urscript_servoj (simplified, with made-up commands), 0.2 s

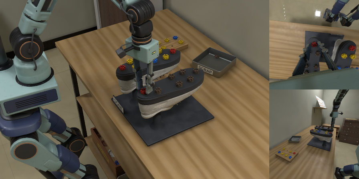R joints -4 30 -62 102 28 66 86, 367 -316 226, 0 0 -100, -46 89 0, 31. Torso joints 341. Base. Camera -14 -1314 1044, 26 74 -62, 93 -37 -6
servoj([-0.0717, 0.5161, -1.0857, 1.7798, 0.4974, 1.1539, 1.4933])
rq_move(198)
set_torso([0.341])
set_base([0.000, 0.000, 0.0000])

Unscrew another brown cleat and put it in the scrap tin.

servoj([-0.1112, 0.5242, -1.0978, 1.7428, 0.4992, 1.1903, 1.5816])
set_base([0.000, 0.000, 0.0001])
